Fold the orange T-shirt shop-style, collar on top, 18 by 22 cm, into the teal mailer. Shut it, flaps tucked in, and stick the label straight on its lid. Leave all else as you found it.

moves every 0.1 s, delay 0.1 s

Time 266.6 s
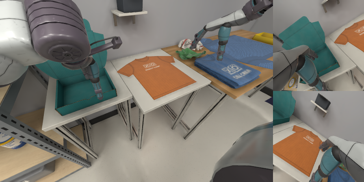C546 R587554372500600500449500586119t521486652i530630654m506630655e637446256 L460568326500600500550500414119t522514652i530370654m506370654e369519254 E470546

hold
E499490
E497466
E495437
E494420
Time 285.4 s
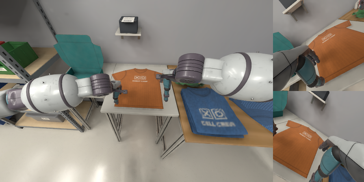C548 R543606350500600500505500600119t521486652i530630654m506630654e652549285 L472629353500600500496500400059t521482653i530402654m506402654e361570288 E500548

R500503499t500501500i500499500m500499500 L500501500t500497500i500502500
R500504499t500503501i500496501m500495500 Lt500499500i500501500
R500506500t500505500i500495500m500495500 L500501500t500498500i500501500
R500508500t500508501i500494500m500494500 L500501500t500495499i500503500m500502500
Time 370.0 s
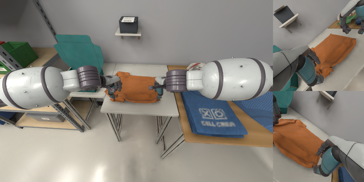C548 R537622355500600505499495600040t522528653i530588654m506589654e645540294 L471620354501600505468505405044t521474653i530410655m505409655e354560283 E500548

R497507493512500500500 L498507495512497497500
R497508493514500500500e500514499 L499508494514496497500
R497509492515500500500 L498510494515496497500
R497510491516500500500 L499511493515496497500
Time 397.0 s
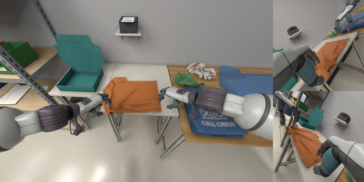C548 R546626340483596521441473576041t521527653i530589655m506589654e667564248 L456627331520593530450536421053t521479653i530405655m506405655e334555240 E500548

R493502496500515498500 L499507494508496496500m500499500
R494502496500513499500m500499500e492516509 L499507494510496495500
R494503495501512499500t500502500i500498500 L499507493511496495500
R494504495502511500500t500500501i500499500 L499508493512497494500e501509493
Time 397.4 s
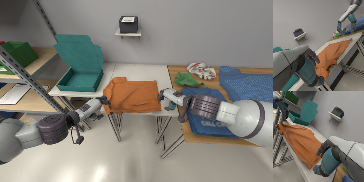C548 R544627338488596524458474587041t522527653i530588655m506589654e664571250 L455629329523588542457548423054t521479653i530405655m506404655e333558236 E500548

R493505494505510500500t500501500i500498500 L500508493513497494500e501511494
R493506493507510500500i500500499m500499500 L500509493514496494500t500501500e503516496
R493507492510511501500 L500509493514496494500e504518498
R493507492511511502500t500501500 L499509494514497494500
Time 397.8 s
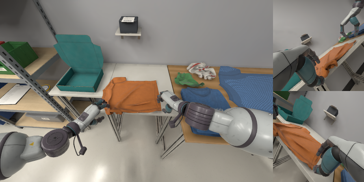C548 R541628336492595531471468590038t522529653i530586655m506588654e661579251 L455631327528577558466564431054t521479653i530405655m506404655e334562233 E500548

R493508492512511502500t500502500i500499500 L499508495513497494500
R493508493513510501500t499500500i500502501 L500508495512497495500
R492509493513509501500 L500508496510497496500
R493509493512509501500t500504500i500499500m500499500 L500508497509498496500i500499500
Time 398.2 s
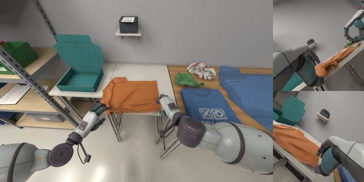C548 R539630334494588547486452587037t522530653i530587654m506587654e656592248 L455634325531562572475578443055t521480653i530405655m506404655e335569233 E500548

R494508494511508501500t500501500 L500507497507499497500
R495508495509506501500t501503500i500497500 L500506498504499498500
R496508496507505501500t500499500i500500501e490516496 L501505501502499499500
R498507498505503500500i500499500m500499500e493511498 L502504504
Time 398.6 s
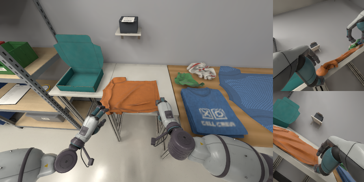C548 R537633332498579561497439579034t521532653i530586654m506586654e650604244 L455636324532554578480584450055t521480653i530404655m506404655e337575233 E500548

R499505501503502500500e495507499 L502504507
R500505504 L503504509
R500504507 L504504510
R500504509 L505505511
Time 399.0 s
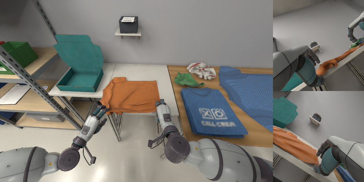C548 R536635332500576565500435576034t521531653i530585654m506585654e647607243 L456637326532553579481585451055t521480653i530404655m506404655e338578235 E500548

R500503510 L504504511
R500502510 L504503510
R500501510 L503502508
R500501509 L502502506
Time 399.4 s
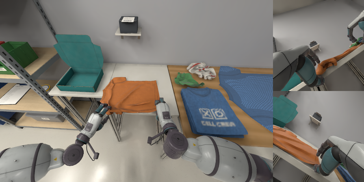C548 R536636336500577564500436577033t521532653i530585654m506585654e647608244 L458639331532553579481585451055t521480653i530404655m506404655e340581237 E500548

R500501509
R500501509
R500502508t500498501 L500500500
R500502505
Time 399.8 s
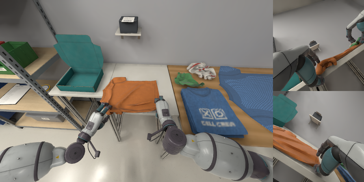C548 R536636340500577564500436577033t522532653i530585654m506585654e646608246 L458640332532553579481585451055t521480653i530404655m506404655e341582238 E500548

R500501503t500497501
hold
Rt499496500
Rt499495500
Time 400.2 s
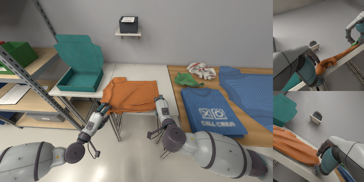C548 R536636341500577564500436577032t522532653i530585654m506585654e645608247 L458640332532553579481585451055t521480653i530404655m506404655e341582238 E500548

Rt499498500 Lt500499500i500502500m500502500
Rt500501500i500499500 Lt500498500
R501502500t500505499i500497499m500499499 Lt500493499i500505499m500503499
R500503500t501512498i500492498m500496499 Lt500498500i500503500m500503500
R500502499t501516496i500490497m500495498 Lt500499500m500501500
R500501499t502517496i500490498m500494499 Lt501493499i500506499m500504499
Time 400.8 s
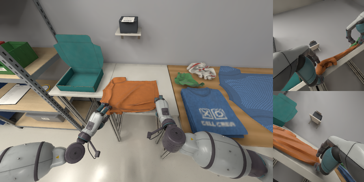C548 R536637341500577564500436577020t522540652i530579653m506583653e645608246 L458640332532553579481585451047t521476653i530408655m506408655e341582238 E500548

R500501499t499491502i500506502m500502501e501497502 Lt500499500i500502500m500502500
R500502499t499489504i500506503m500500502 Lt500497500i500504500m500505500
R500501499i500506502m500503501 Lt499498501i500503501
R500501499t500505499i500496499m500498500 L500501500i500505500m500505500
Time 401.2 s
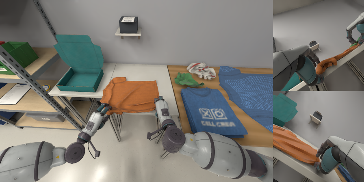C548 R536638341500576564500436576021t522540652i530581654m506582654e646608247 L458640332532553579481585451040t522473653i530412655m506412654e341582238 E500548

R500502499t501514496i500489497m500495498 Lt500497500i500505500m500505500
R500502499t502519494i500487496m500493498 Lt500496500i500505500m500505500
R500501499t502518494i500489497m500493498 Lt500496500i500504500m500505500
R500501499t501514494i500491497m500494498 Lt500496500i500504500m500505500
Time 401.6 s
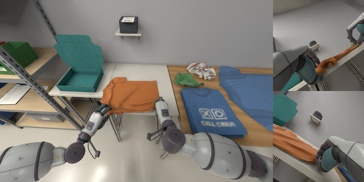C548 R536638341500577564500436577000t523553649i530571652m506576652e646608246 L458640332532553579481585451030t521469653i530418655m506418654e341582238 E500548

R500501499t501512495i499490497 L500501500t500496500i500504500m500504500
R500501499t502511496i499489496m500497499 Lt500496500i500504500m500504500
R500501499m500497500 Lt500496500i500504500m500504500
R500502499i500490496 Lt500495500i500504500m500504500
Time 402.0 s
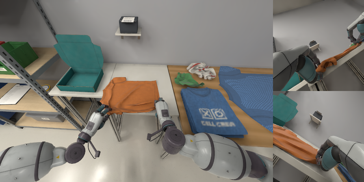C548 R536639340500577564500436577000t521559647i529569652m506571651e646608246 L458640332532553579481585451020t522464653i530423655m506423655e341582238 E500548

R500502499t503510496i500489496m500497500 L500500501t500495500i500504500m500504500
R500502498i500488496 Lt500495500i500505500m500504500
R500502498t503511496 Lt500495500
Ri499487495m500498499 Lt500496499i500504499
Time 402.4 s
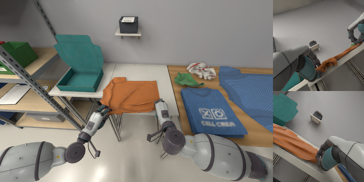C548 R536640339500577564500436577000t521559647i530570653m506569651e646609246 L458640332532553579481585451010t522458653i530428655m506428655e341582238 E500548

Rt503511496i499487495m500497499 Lt501487496i500510497m500505498
Rt503511495i499486495 Lt502480493i500514495m500508497
Lt502476491i499516493m501509496
Rt504512495 Li499517493
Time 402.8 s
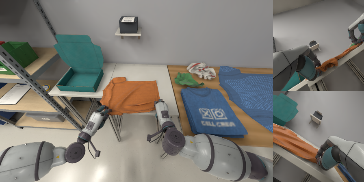C548 R536640339500576564500436576000t521559648i530570653m506568651e646609245 L458640332532553579481585451000t522452652i530432654m506434653e341582238 E500548

Ri500485494 Lt502476491m501505498
Rm500498499 Lt503476490i500518493m500505498
Rt504513495m500497500 Li499519492
Lm500506498
Lt502476490
Ri498485494 Li500520492
Rt503514494m500497498
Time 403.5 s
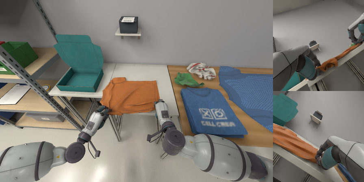C548 R536640339500576564500436576000t521560649i531569653m506567652e646609245 L458640332532553579481585451000t522451652i529431655m506436653e341582238 E500548

Ri498484494
Lt503475490
hold
Rm501497499 Li498520492
hold
R500498499t504509496i500486495m500499500 Lm500505498
R500496499t502497501i500494498m500502501
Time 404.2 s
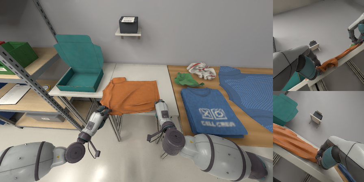C548 R536640339500576564500436576000t520559649i529570654m506566652e646609245 L458640332532553579481585451000t522452652i529432655m506437652e341582238 E500548

R500493499t501486504i500502500m500506503 Lt503474489
R500492499t500486504m500505502 Li500521491m501505497
R500492499499499500500t501486503i500505501m500506502
R500494499497499499500t500495501i500502500m500502500
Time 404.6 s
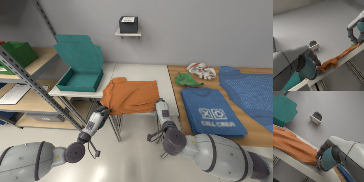C548 R536637339500577564500436577004t521547652i530571654m506571654e646608245 L458640332532553579481585451000t523451652i533432655m506438652e341582238 E500548

R500494499495498499500t500495500i500504500m500504500 Li494519492
R500494500493497499500t500499500i500501500m500501500
R500494501491496499500t500496500i500504500m500504500
R500494501488495499500t500498500i500502500m500501500 Lt504475490i500521491
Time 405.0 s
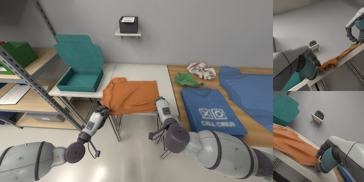C548 R536635338499581558496442581013t521542653i530575654m506575654e647606247 L458640333532553579481585451000t520451652i528432655m506437652e341582238 E500548

R500493501487494499500t500495500i500505500m500505500e509479516
R500493501486493498500t500498500i500502500m500502500e509477517
R499495501486493498500t500496500i500504500m500504500e508478516
R499494501486492498500t500498500i500501500m500501500 L500500500
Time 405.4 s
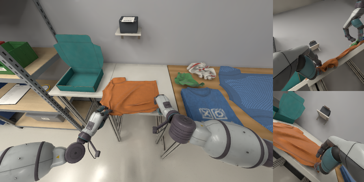C548 R536633338497591542487458590021t521538653i530579654m506579654e651598253 L458640332532553579481585451000t522450652i534433655m506437653e341582238 E500548

R499495501486492498500t500495500i500504500m500504500
R499495501486491498500t500498500i500501500m500502500
R499496501488491499500t500496500i500504500m500505500
R500496502490491499500t500499500i500502500m500502500
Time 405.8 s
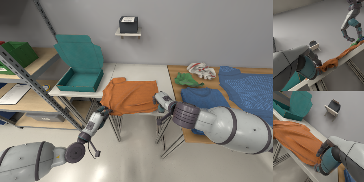C548 R535631338496597523475476594028t521534653i530582654m506582654e653590259 L458640332532553579481585451000t522450652i534433655m506437653e341582238 E500548

R500497501493491499500t500495500i500505500m500504500
R499498501495491499500t501495500i500505500m500504500
R499500501497490499500
R499500501499489499500
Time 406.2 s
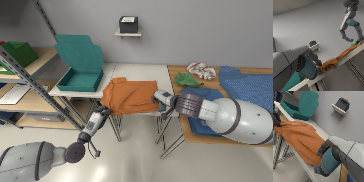C548 R535631338496599514463486592038t521529653i530587654m506587654e654584262 L458640332532553579481585451000t522450652i534433655m506437653e341582238 E500548

R500500500501488499500
R500500500501487499500
R499500500501485499500
R498500500502483498500
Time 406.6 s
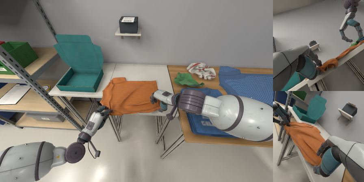C548 R534631338495599514447486583040t522528653i530588654m506588654e656580261 L458640332532553579481585451000t522450652i534433655m506437653e341582238 E500548

R499501500502482497500e506484502
R499501500502481497500
R498501501502481497500
R498501500503480497500
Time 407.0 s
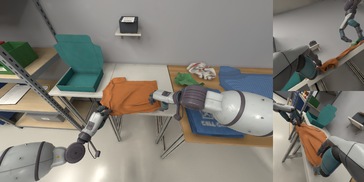C548 R534631338496599516426487566040t522528653i530588654m506588654e659574262 L458640332532553579481585451000t522450652i534433655m506437653e341582238 E500548

R499501500503480497500
R499501500502480497500m500501500
R499502500502481497500
R498502501502481497500
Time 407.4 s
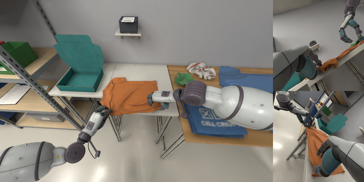C548 R533631338496598519410488542040t522528653i530588654m506589654e659570264 L458640332532553579481585451000t522450652i534433655m506437653e341582238 E500548

R499502500502482496500
R499501500501483496500
R499502500501485497500
R498503500501487497500
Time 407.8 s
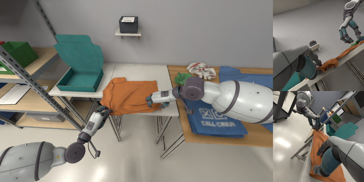C548 R533632338496598520402492517041t522528653i530588654m506589654e658568268 L458640332532553579481585451000t522450652i534433655m506437653e341582238 E500548

R499502500501489498500e496497509
R499502500501490498500t500499500i500501500
R500502500500493498500
R500502500500496499500
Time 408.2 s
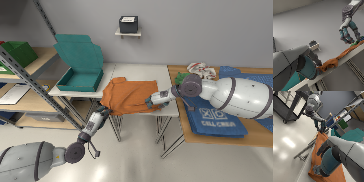C548 R532633338495598521400495501041t522527653i530589654m506589654e657566271 L458640332532553579481585451000t522450652i534433655m506437653e341582238 E500548

R500504501500498499500
R500505500
R499506500
R500508500
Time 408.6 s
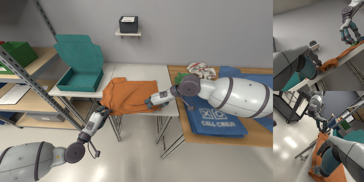C548 R532634338496598521400496498042t522527653i530589654m506589654e656567272 L458640332532553579481585451000t522450652i534433655m506437653e341582238 E500548

R500509500
R500509500
R500508500
R500508500
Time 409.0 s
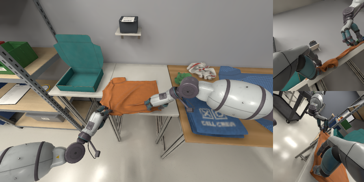C548 R532638338496598521400496498042t522527653i530589654m506589654e655569272 L458640332532553579481585451000t522450652i534433655m506437653e341582238 E500548

R500507500
R500505500
hold
hold
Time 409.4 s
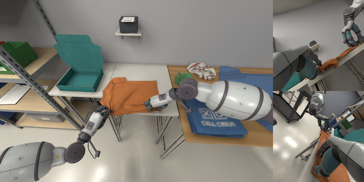C548 R532640338496598521400496499042t521527653i530589654m506589654e655570272 L458640332532553579481585451000t522450652i534433655m506437653e341582238 E500548

Rt500501500i500498500m500499500
R501504500t500504500
Rt501510499i500495499m500497499
Rt501515498i500492499m500495499
Rt502518496i500489498m500493498
Ri500490498m500494499
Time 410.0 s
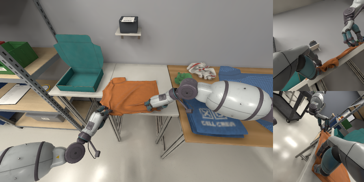C548 R532640338496598521400496499030t521535652i530585654m506586654e655570272 L458640332532553579481585451000t522450652i534433655m506437653e341582238 E500548

Rt501506499i500494499m500496500
Rt500497502i500500501m500499501
Rt499495502
Rt500494502i500503501
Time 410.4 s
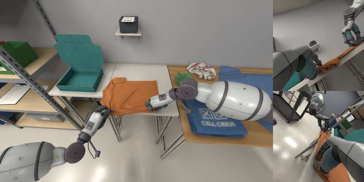C548 R532640338496598521400496498014t522544651i529577653m506580653e655570272 L458640332532553579481585451000t522450652i534433655m506437653e341582238 E500548

Rt500494502m500500501
Rt500493502i500504502m500501501
Rt500495502i500504502
Ri500500501m500498500
Rt500503500
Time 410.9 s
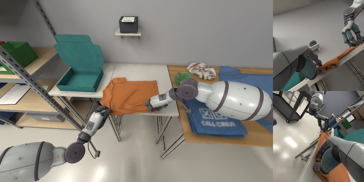C548 R532640338496598521400496498021t521539653i529579654m506581654e655570272 L458640332532553579481585451000t522450652i534433655m506437653e341582238 E500548

Rt501508498i500496499m500496499
Rt501512497i500494498m500496499
Rt501512497i500493498m500496499
Rt501509498i500494499m500496499
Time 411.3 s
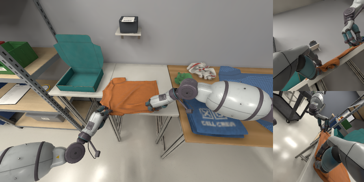C548 R532640338496598521400496498008t522548651i529575653m506577654e655570272 L458640332532553579481585451000t522450652i534433655m506437653e341582238 E500548

Rt502513495i500490497m500495498
Rt502513495i500489497m500494498
Rt502514494i500488496m500494498
Rt502515494
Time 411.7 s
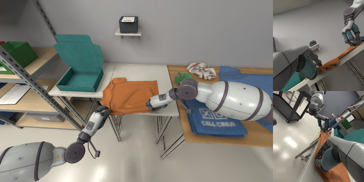C548 R532640338495598521400496498000t522553650i529573653m506571652e655570272 L458640332532553579481585451000t522450652i534433655m506437653e341582238 E500548

Rt502516494i500487496m500496499
hold
Rt502517493i500486495m500496499
Ri500485495m500495499
hold
Rt502518493
Ri500485495m501496498
Ri500484494
Rt502519492i499484494m501495498
hold
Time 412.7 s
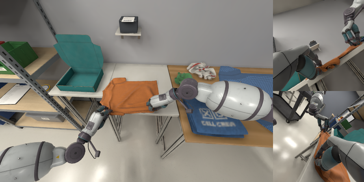C548 R532640338495598521400496498000t523553651i530572654m506568652e655570272 L458640332532553579481585451000t522450652i534433655m506437653e341582238 E500548

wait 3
R500502501499500499500 L500498501498500501500
R500500501498500499500 L501496501497500502500
R500497502496500498500 L500492503494500503500
R499493502495501498500i500483494 L500490504492500503500
